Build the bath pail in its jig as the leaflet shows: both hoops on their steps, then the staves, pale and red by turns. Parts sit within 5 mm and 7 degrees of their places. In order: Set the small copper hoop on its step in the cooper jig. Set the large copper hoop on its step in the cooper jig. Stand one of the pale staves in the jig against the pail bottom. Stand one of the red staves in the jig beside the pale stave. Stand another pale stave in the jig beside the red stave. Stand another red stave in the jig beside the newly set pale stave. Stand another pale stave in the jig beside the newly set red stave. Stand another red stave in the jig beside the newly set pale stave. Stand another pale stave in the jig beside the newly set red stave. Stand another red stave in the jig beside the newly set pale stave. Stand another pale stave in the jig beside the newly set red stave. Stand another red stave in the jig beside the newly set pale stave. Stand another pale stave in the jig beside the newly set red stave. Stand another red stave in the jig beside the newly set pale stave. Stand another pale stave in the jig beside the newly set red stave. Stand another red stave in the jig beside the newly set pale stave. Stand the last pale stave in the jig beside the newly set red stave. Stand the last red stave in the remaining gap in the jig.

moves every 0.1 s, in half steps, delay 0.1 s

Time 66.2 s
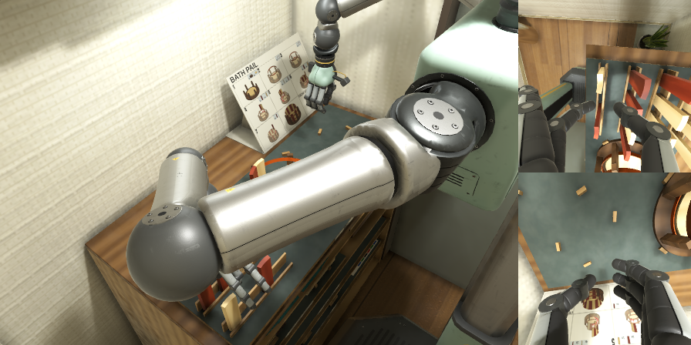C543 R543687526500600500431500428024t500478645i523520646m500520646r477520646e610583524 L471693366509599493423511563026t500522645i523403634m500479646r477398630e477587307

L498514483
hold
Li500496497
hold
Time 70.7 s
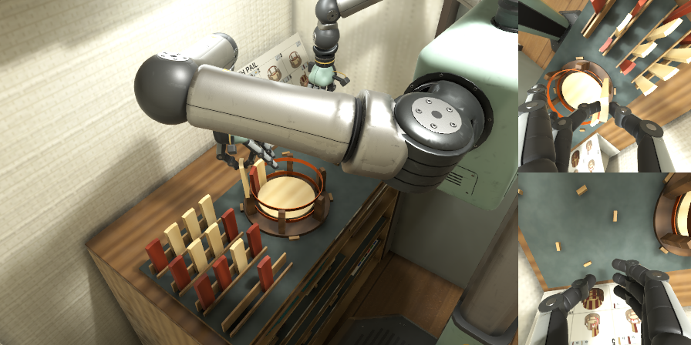C543 R543688527500600500431500428024t500478645i523520646m500520646r477520646e610583524 L482671445512599500401512497006t500513644i523413641m500490646r477421645e469574377

L510504555501490502500
L506504530
L503502510502500499500
hold
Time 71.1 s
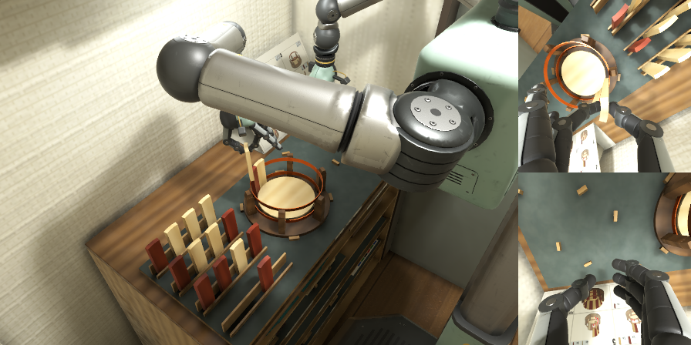C543 R543688527500600499431500428024t500478645i523520646m500520646r477520646e610583524 L484672457512599500401512491006t500513644i523413641m500490646r477422645e472575386

hold
hold
hold
hold
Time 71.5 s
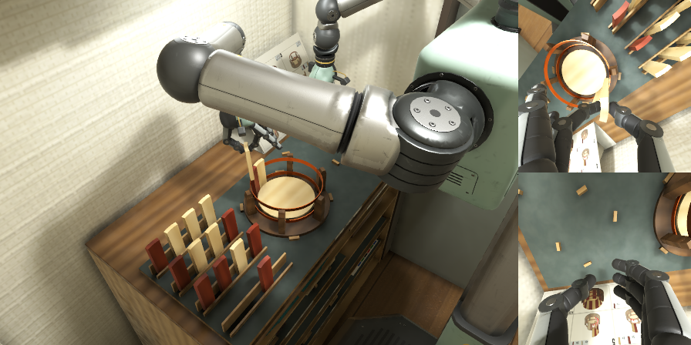C543 R543688527500600500431500428024t500478645i523520646m500520646r477520646e610583524 L484672457512599501401512491006t500513644i523413641m500490646r477423645e472575385

L498498496
hold
hold
hold
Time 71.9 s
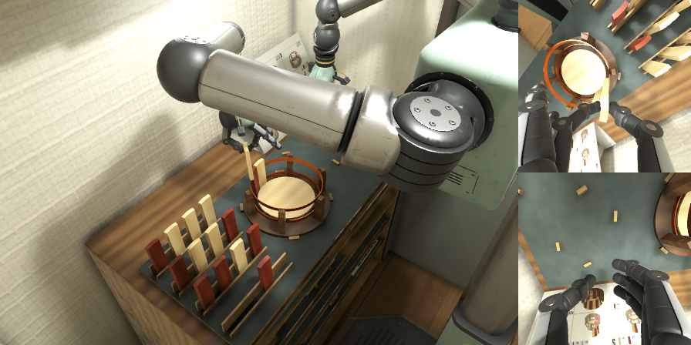C543 R543688527500600499431500428024t500478645i523520646m500520646r477520646e610583524 L483672457512599501401512491006t500513644i523413641m500490646r477423645e471575385

L501516497
L502536499499502498500
L504552498
L506558499502502499500
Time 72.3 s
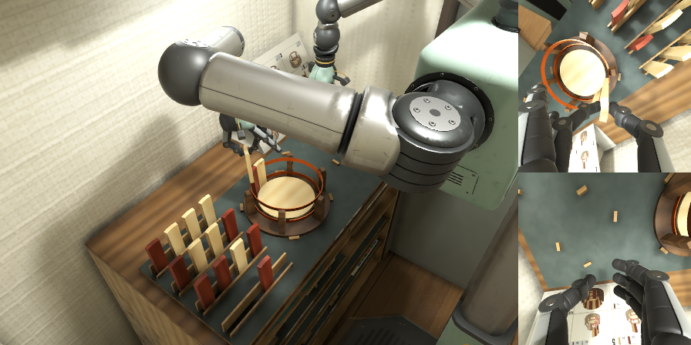C543 R543688527500600500431500428024t500478645i523520646m500520646r477520646e610583524 L483677457513599500401513492006t500513644i523413641m500490646r477423645e472579387

L508562498
L507564496
L505556497
L504548498
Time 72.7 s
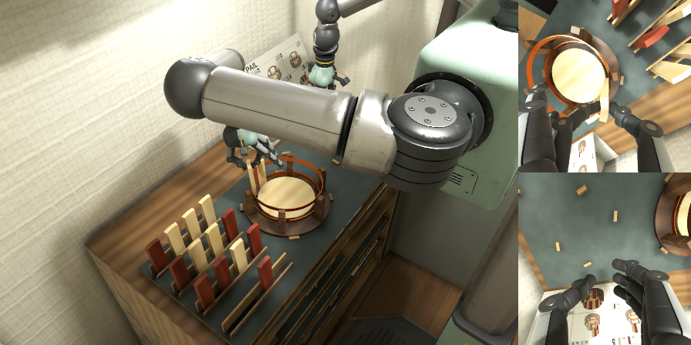C543 R543688527500600500431500428024t500478645i523520646m500520646r477520646e610583524 L484691457513599501401513493006t500513644i523413641m500490646r477423645e472588389

L502534499e505518515
L499524498
L502520499
L503524496t500491497m500512495
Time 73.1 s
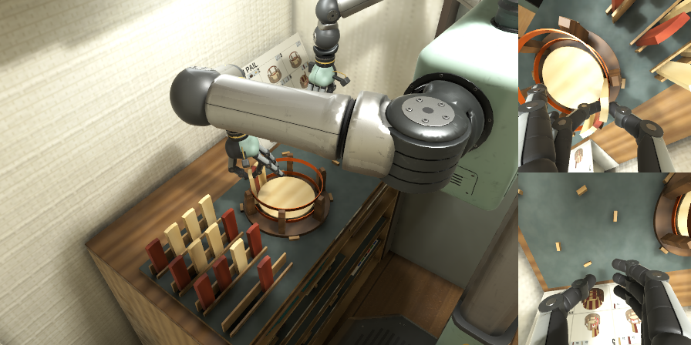C543 R543688527500600499431500428024t500478645i523520646m500520646r477520646e610583524 L484698457513599501401513493006t500513644i523413641m500490646r477423645e473591391

L502522499t500497499m500504499
L502516499t500501500m500499500
L501508497
Lt500501500
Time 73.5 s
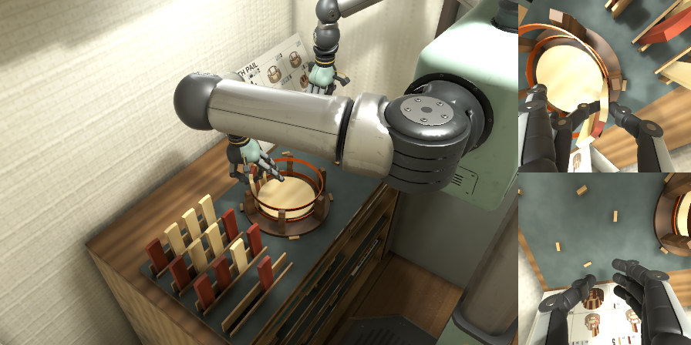C543 R543688527500600500431500428024t500478645i523520646m500520646r477520646e610583524 L485703458513599501401513493009t500514644i523413641m500488646r477423645e473594392

Lt500501500m500500499
Lt500503500m500498500
Lt500508500i500495497m500492500r500492496
Li500492494m500492500r500486492
Li500492494r500481488
L501494497i500492494r500485490
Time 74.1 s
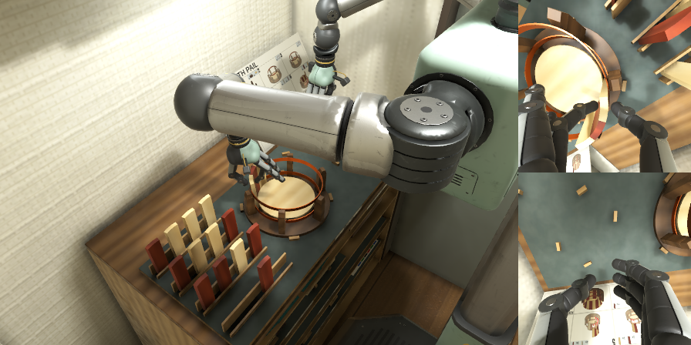C543 R543688527500600499431500428024t500478645i523520646m500520646r477520646e610583524 L485703458513599501401513493022t500521644i523408638m500481646r477413641e473594392

L501476497i500492493m500499501r500489492
L498458492500502500500i500494495r500493495
L489444465500510500500i500497497
L480444434500518500500i500496496r500498498
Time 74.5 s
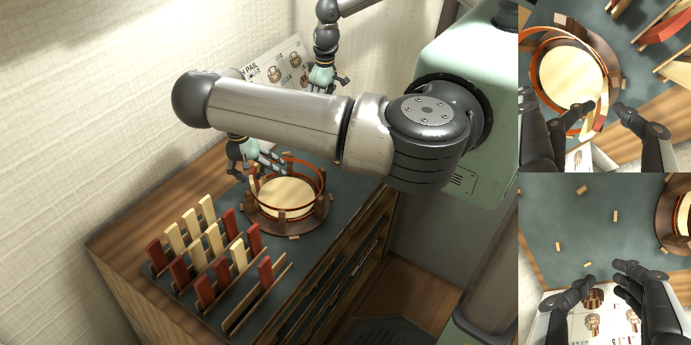C543 R543688527500600499431500428024t500478645i523520646m500520646r477520646e610583524 L484697456513599501401513494026t500522644i523401632m500479647r477399631e471589388

L473462406500528500500r500499499e476460429
L470488392500534500500
L468498388500538500500
L468498388498540501500
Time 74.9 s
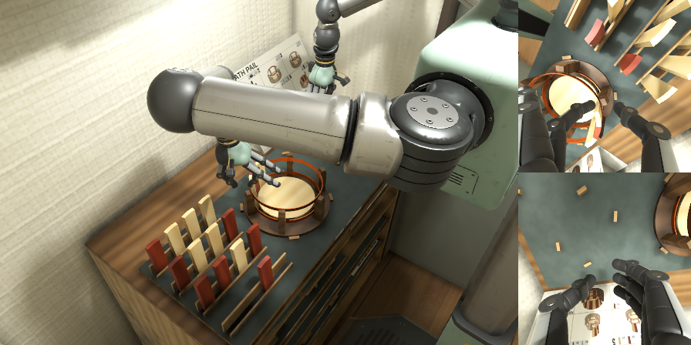C543 R543688527500600500431500428024t500478645i523520646m500520646r477520646e610583524 L477691436512599499402512517026t500522644i523401632m500479647r477398629e466582369

L470498392498540501500
L471500389500540500500
L472500387500540500500e499504409
L473500393500536500500e503510409
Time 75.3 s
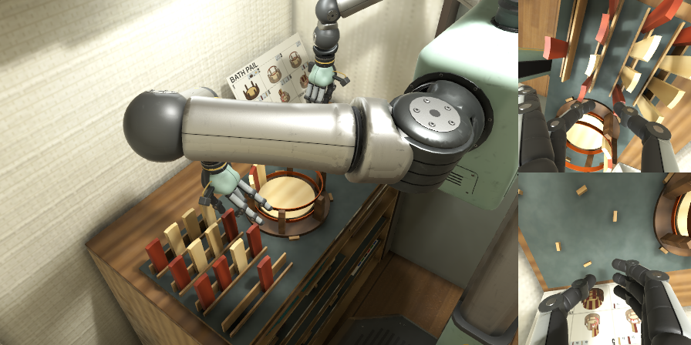C543 R543688527500600499431500428024t500478645i523520646m500520646r477520646e610583524 L470691412511599495412512546026t500522644i523401632m500479647r477397629e464580349

L475506403500528500500e508520418
L478512421498520501500e508524436
L487518448498512501500e505514470
L495518476498506501500e500506491
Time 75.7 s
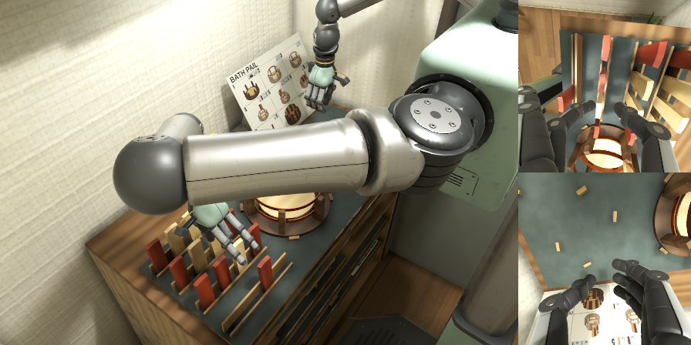C543 R543687526500600500431500428024t500478645i523520646m500520646r477520646e610583524 L464693392510599493422512562026t500522644i523401632m500479647r477397629e466584333

hold
L502500499
hold
L504498498
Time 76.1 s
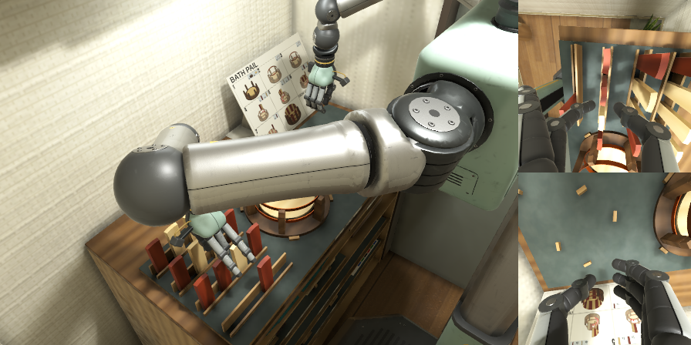C543 R543688527500600499431500428024t500478645i523520646m500520646r477520646e610583524 L463695391509599492423512563026t500522644i523401632m500479647r477397629e466584333

hold
hold
L503498501
L504498503
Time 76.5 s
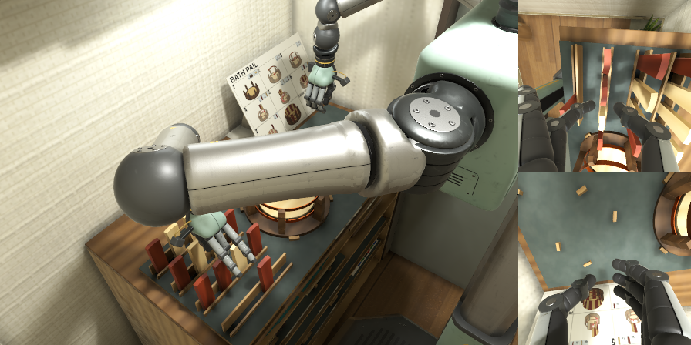C543 R543688526500600500431500428024t500478645i523520646m500520646r477520646e610583524 L464695390509599492423512563026t500522644i523401632m500479647r477397629e466584333

hold
hold
L504502498
L505516497500504500500
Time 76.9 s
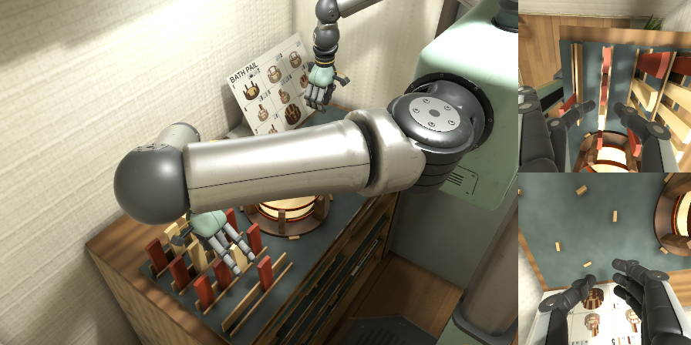C543 R543688526500600500431500428024t500478645i523520646m500520646r477520646e610583524 L464695391509599492423512563026t500522644i523401632m500479647r477397629e466585334

L508530498500506500500t500499501i500496497m500502500
L507538496500504500500t500496501m500506500e496532509
L506540495e499542503
L506532495t500495500m500506500
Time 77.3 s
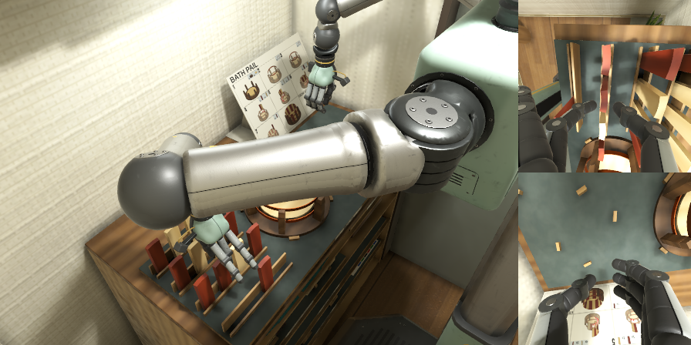C543 R543688527500600500431500428024t500478645i523520646m500520646r477520646e610583524 L465703390509599492425512565019t500520645i523398630m500483647r477397629e466591335

L503520496t500494500m500506500
L504508498t500494500m500506500
Lt500494500m500506500
Lt500494500m500506500
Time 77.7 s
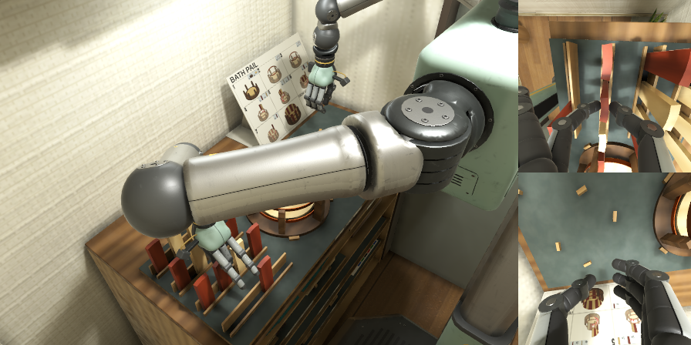C543 R543688526500600500431500428024t500478645i523520646m500520646r477520646e610583524 L465706390509599492425512565009t500515646i523397629m500488647r477397629e466592335

Lt500496498i500501500m500506497r500501501
Lt500492496i500504503m500514493r500505504
L502496499t500488494i500506505m500520489r500506505
L502486499i500506505m500520490r500506505
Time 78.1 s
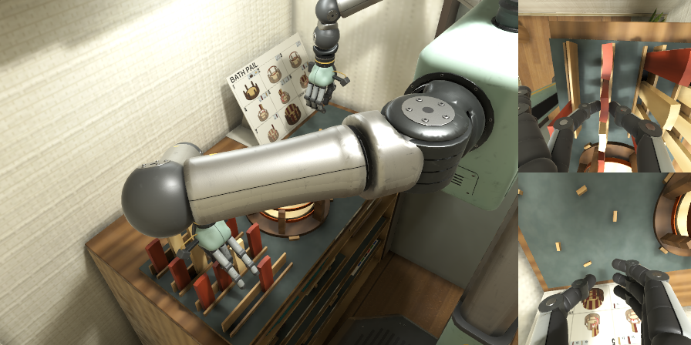C543 R543688526500600500431500428024t500478645i523520646m500520646r477520646e610583524 L465706390509599492425512565006t500513645i523401632m500490647r477401632e466592335

L501472502t500487494i500506505m500520490r500506505
L499452503i500506505r500506505
L499434503i500507504r500507505
L498412505500490500500i500507504r500506504
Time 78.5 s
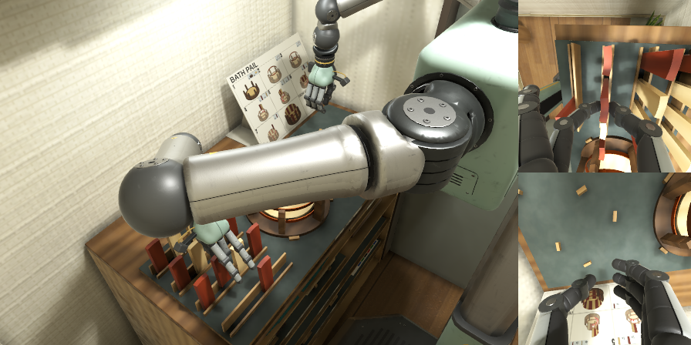C543 R543688526500600500431500428024t500478645i523520646m500520646r477520646e610583524 L465696391509599492425512565005t500513645i523408638m500490647r477408638e466588332

L497396508500478500500i500507504e505458484
L504392525500462500500i500507504r500504502e504444503
L516406546499450498500i500507504r500504502e499440530
L530434577499442498500i500507504r500504502e493450562
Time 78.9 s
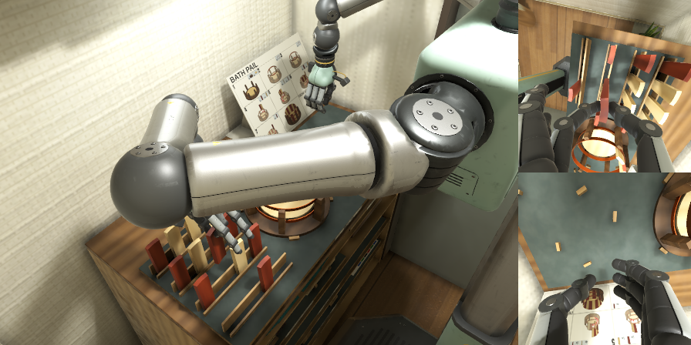C543 R543687526500600500431500428024t500478645i523520646m500520646r477520646e610583524 L466674396511599496410512543005t500513645i523417643m500490647r477414641e467577331

L542470600498438501500i500505502r500505502
L547490611500434500500
L547498611502434499500r500505502
L548500608500436500500
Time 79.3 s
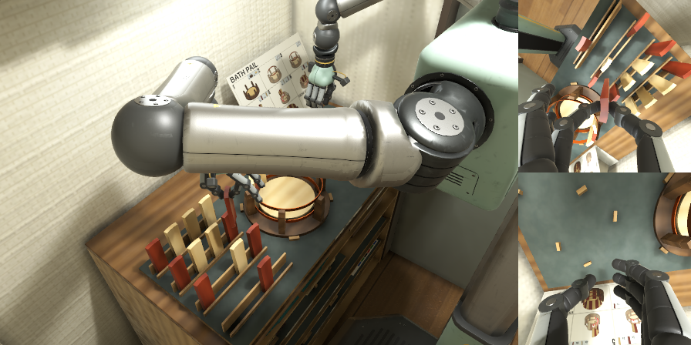C543 R543688527500600499431500428024t500478645i523520646m500520646r477520646e610583524 L475671420512599501401512496005t500513645i523422645m500490647r477419644e465575349

L548498608500440500500e501504600
L545498598502450499500e507502589
L538500584502462499500
L528504560502474499500
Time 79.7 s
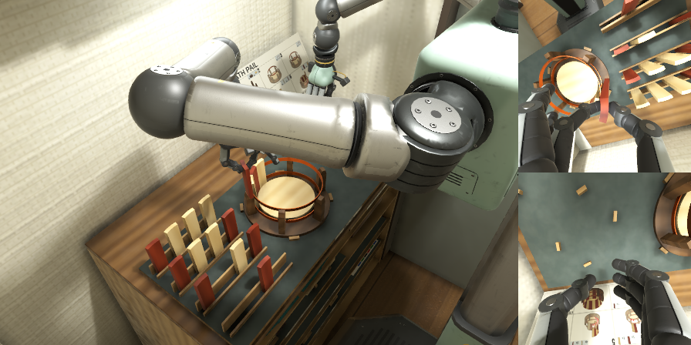C543 R543688527500600500431500428024t500478645i523520646m500520646r477520646e610583524 L485671441511599504410512459005t500513645i523422645m500490647r477421644e466576368

L515504535503488501500
L506504512501496502500
hold
L502498495502500499500
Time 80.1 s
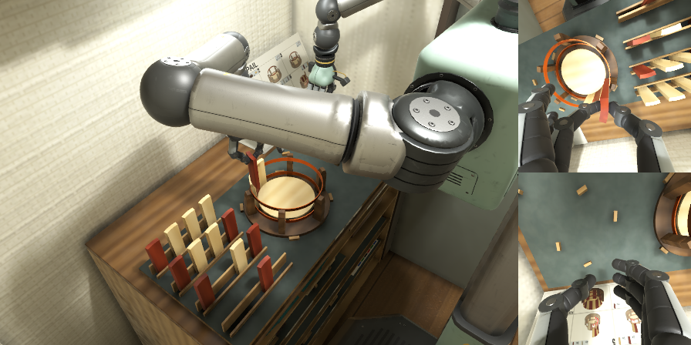C543 R543688527500600500431500428024t500478645i523520646m500520646r477520646e610583524 L487672447510599505412511454005t500513645i523422645m500490647r477421644e467577373

hold
L501498497
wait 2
L501500497
L500500496
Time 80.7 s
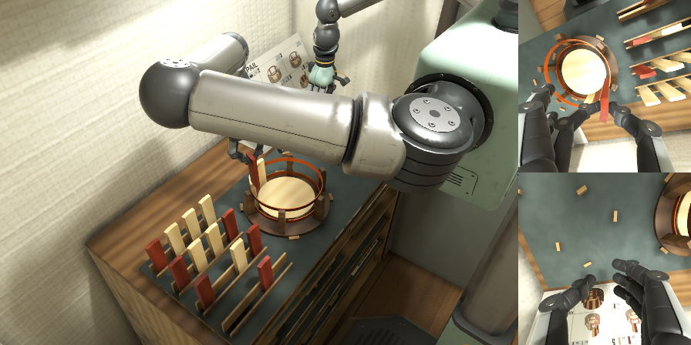C543 R543688527500600499431500428024t500478645i523520646m500520646r477520646e610583524 L487672446511599506412512454005t500513645i523422645m500490647r477421644e467577372

L500498496
hold
hold
hold
L501516497
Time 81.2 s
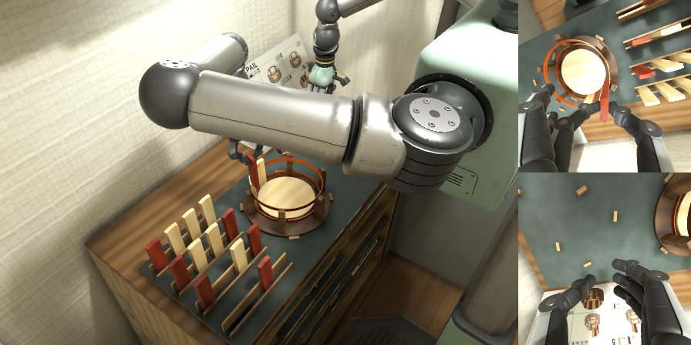C543 R543688527500600500431500428024t500478645i523520646m500520646r477520646e610583524 L486672446511599506412512454005t500513645i523422645m500490647r477421644e467577372

L503534496501500497500
L504550500
L505558502
L507562501
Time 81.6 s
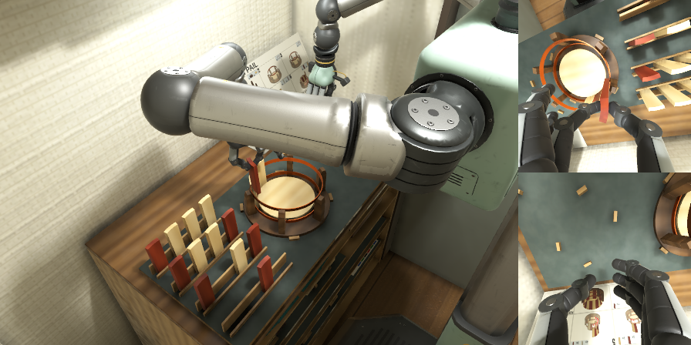C543 R543688527500600500431500428024t500478645i523520646m500520646r477520646e610583524 L487680447512599506412514454005t500513645i523422645m500490647r477421644e467584374

L507564501
L504556500e503528519
L504548498
L502534499
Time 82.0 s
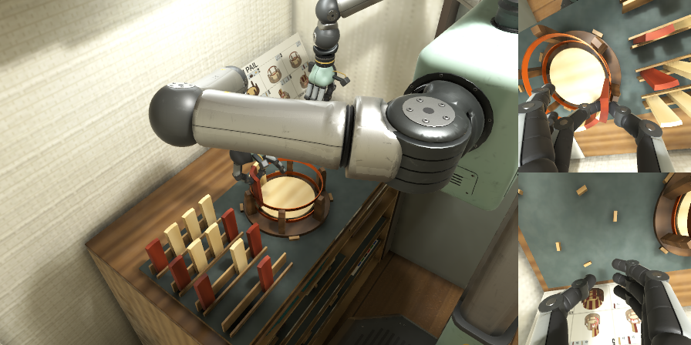C543 R543688527500600500431500428024t500478645i523520646m500520646r477520646e610583524 L488694447512599506412514454005t500513645i523422645m500490647r477421644e467590377

L501524497
L500520500
L502524499t500491496m500515493r500501501
L502522499500500500500t500497499m500505498r500501500
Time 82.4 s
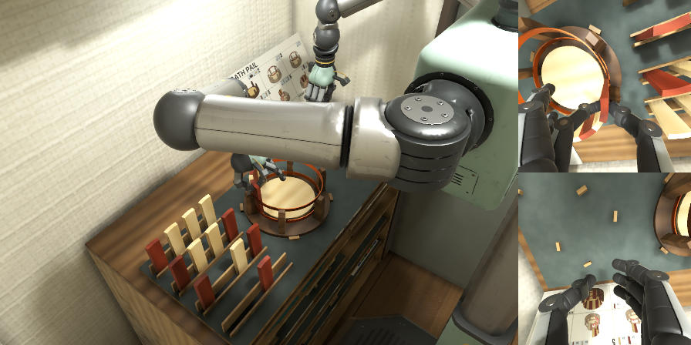C543 R543688527500600500431500428024t500478645i523520646m500520646r477520646e610583524 L488700447512599506412514454005t500513645i523422645m500490647r477421644e468594378

L502516499t500501500m500499500r500500499
L502508499r500499500
Lt500501500r500499500
Lt500501500m500500499
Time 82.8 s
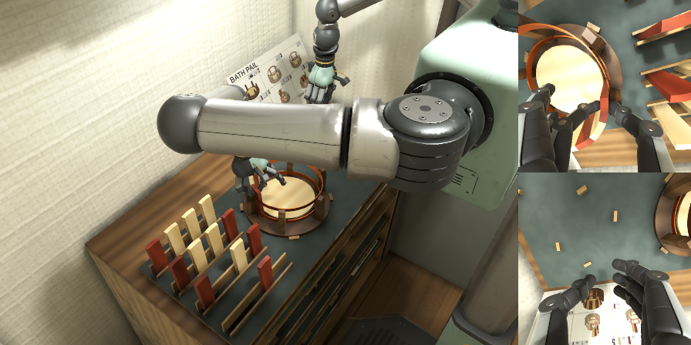C543 R543688527500600500431500428024t500478645i523520646m500520646r477520646e610583524 L488703448512599506412514454009t500514645i523422645m500488647r477421644e468595379

Lt500503500m500498500
Lt500507500i500492496m500492500r500492496
Lt500509500i500487493m500491500r500486492
Lt500506500i500486492m500493500r500486492
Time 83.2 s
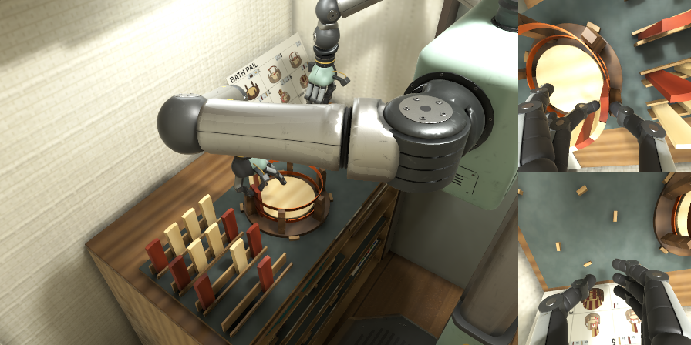C543 R543688527500600500431500428024t500478645i523520646m500520646r477520646e610583524 L488703448512599506412514454020t500520645i523416642m500482647r477414641e468595379

L501482497t500503500i500487492m500497500r500487491
L497462495i500490493r500489492
L479446477500514500500i500491493r500492493
L459442454500532500500i500494495
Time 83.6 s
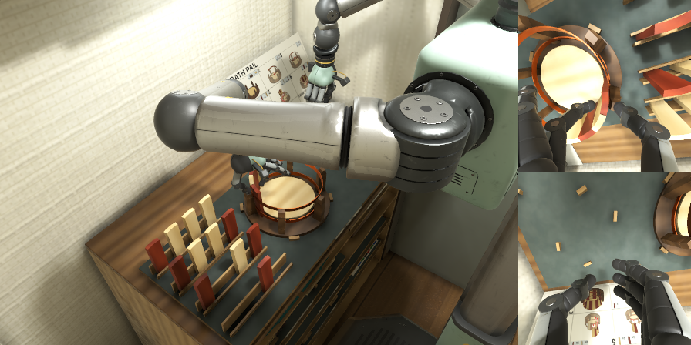C543 R543688527500600499431500428024t500478645i523520646m500520646r477520646e610583524 L486696446512599506411513457026t500523645i523402633m500479647r477399631e467591376

L441458431500550500500e490452454
L429482417500562500500i500498498
L422494412498572501500r500498498
L420500413499576503500r500495496
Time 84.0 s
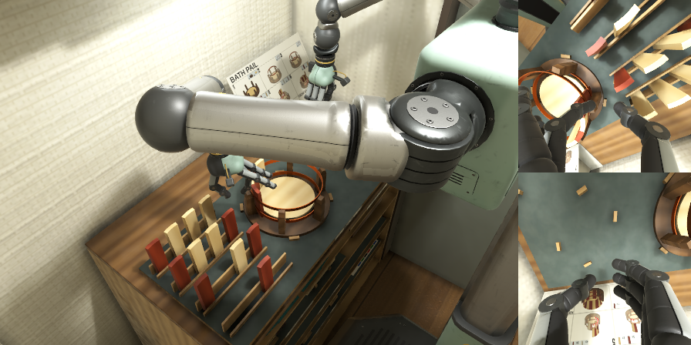C543 R543688526500600500431500428024t500478645i523520646m500520646r477520646e610583524 L470691429513599500401513501026t500523645i523398629m500479647r477402634e465583364

L421500414501576502500e497494459
L426500416501572502500e498502461
L433504420499562503500e497510459
L443508432498546501500e498512474
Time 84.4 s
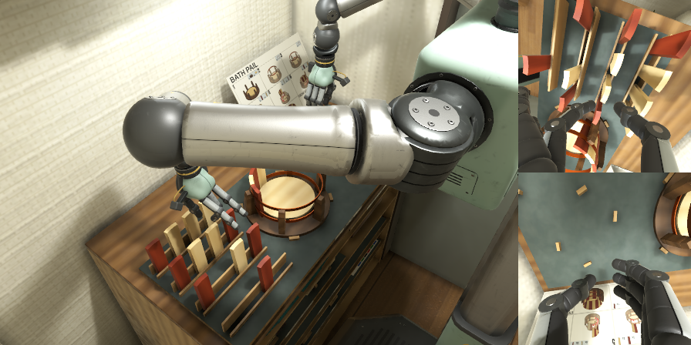C543 R543688527500600500431500428024t500478645i523520646m500520646r477520646e610583524 L453691411510599495415512551026t500523645i523398629m500479647r477399630e464582353

L461516455500530500500
L479518477501516502500
L492512488
hold
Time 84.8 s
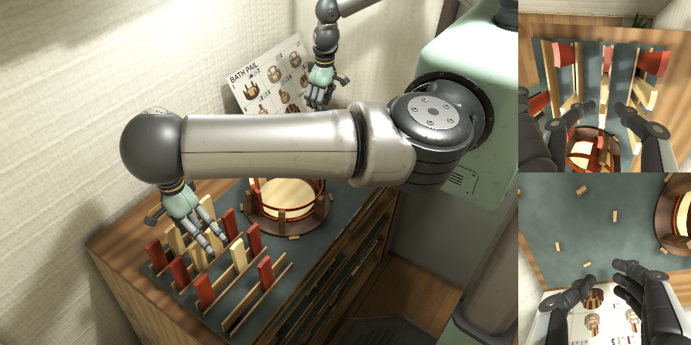C543 R543688526500600500431500428024t500478645i523520646m500520646r477520646e610583524 L447695405509599493423512563026t500523645i523398629m500479647r477398630e464584350

hold
L504498500500500500500
L504500498
L504512498
L505528497t500498500m500502500e498530505
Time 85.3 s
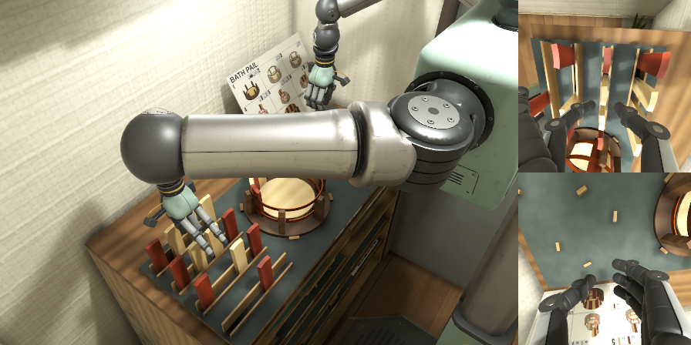C543 R543688526500600500431500428024t500478645i523520646m500520646r477520646e610583524 L447695405509599493423512563026t500523645i523398629m500479647r477398630e464584351

L507538496t500495500m500505500
L506540495t500494500m500506500
L505532497500500500500t500494500m500506500
L505522497t500494500m500506500
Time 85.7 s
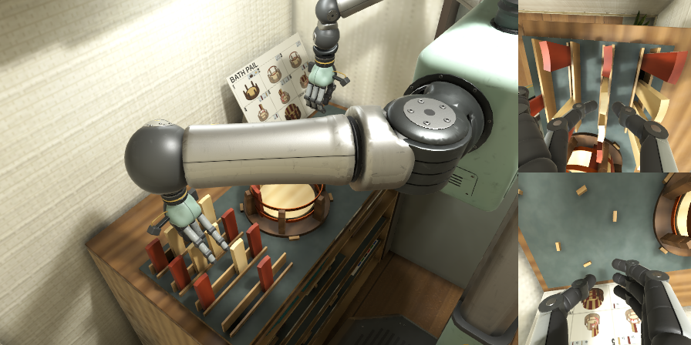C543 R543688526500600500431500428024t500478645i523520646m500520646r477520646e610583524 L448704404510599493423512563017t500518645i523398629m500484647r477398630e464591351

L504510498t500494500m500506500
Lt500494500m500506500
Lt500499499m500502499
Lt500496498i500501501m500508496r500500499
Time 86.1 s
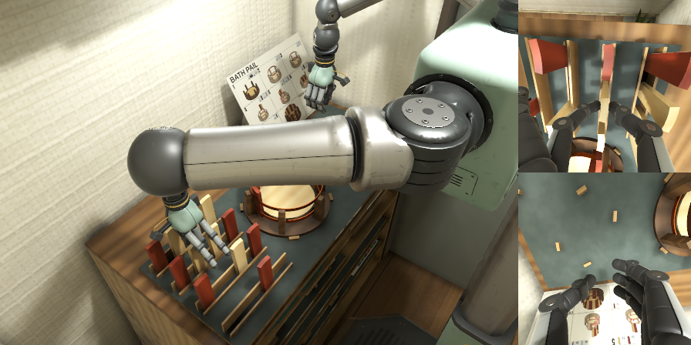C543 R543688527500600500431500428024t500478645i523520646m500520646r477520646e610583524 L448706404510599493423512563008t500513646i523398629m500488648r477398630e464591352

Lt500491496i500504503m500516493r500503502
Lt500487494i500506505m500520490r500506505
L503488501i500506505m500519491r500506505
L501476502t500487494i500506505r500505504
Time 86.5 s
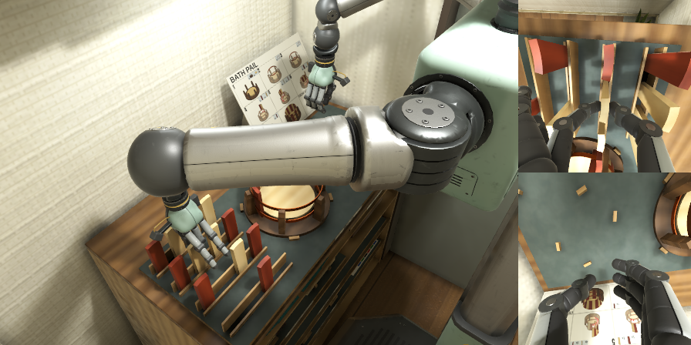C543 R543688527500600500431500428024t500478645i523520646m500520646r477520646e610583524 L448706404510599493423512563006t500513645i523402632m500490646r477405636e464591352

L499456503i500507505
L498438501i500507504r500503502
L498420501500490500500i500507504
L497402504500476500500i500507504r500502501
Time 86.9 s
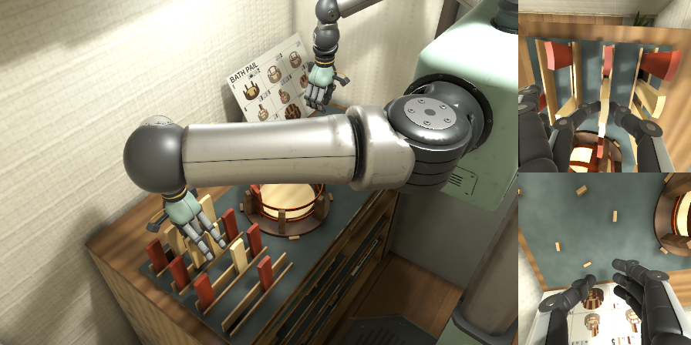C543 R543688527500600500431500428024t500478645i523520646m500520646r477520646e610583524 L447695404510599493423512562005t500513644i523410638m500490646r477410639e464585348

L509394513500456500500
L526398525500438500500i500505503r500503502e505454493
L554426540499426498500i500505503r500504502e504464507
L581462558499418498500e500486518
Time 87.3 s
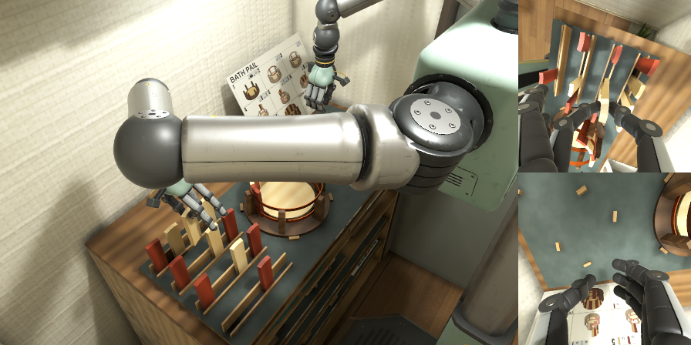C543 R543687526500600500431500428024t500478645i523520646m500520646r477520646e610583524 L451673409511599498405511529005t500513644i523416642m500490646r477412641e465576344

L596486566498414501500i500505503
L600494568500412500500r500503502
L600498568501416497500r500504502e498498546
L601500568501418497500e500492558
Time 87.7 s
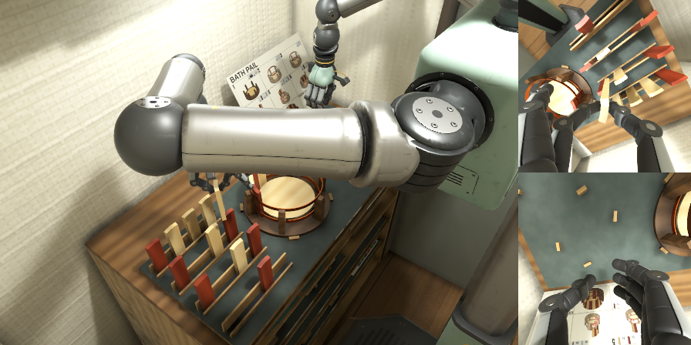C543 R543688527500600500431500428024t500478645i523520646m500520646r477520646e610583524 L471671423511599504407511466005t500513644i523421645m500490646r477416643e465577351

L592498559500432500500e501498560
L582500552500446500500
L557502538502464499500t500488495r500502501
L536506522502480499500
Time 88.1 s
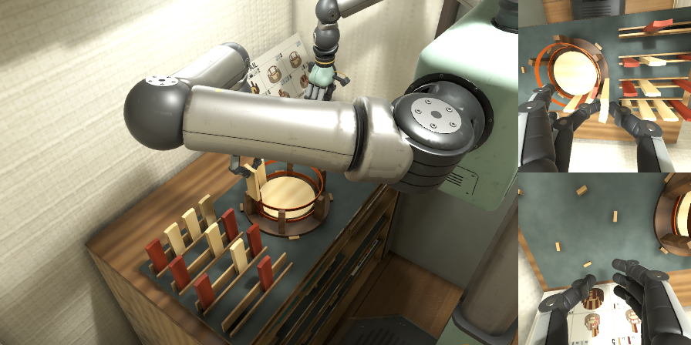C543 R543688527500600500431500428024t500478645i523520646m500520646r477520646e610583524 L490671436507599508432511427005t500513644i523422645m500490646r477420644e465577363

L518504509
hold
hold
hold
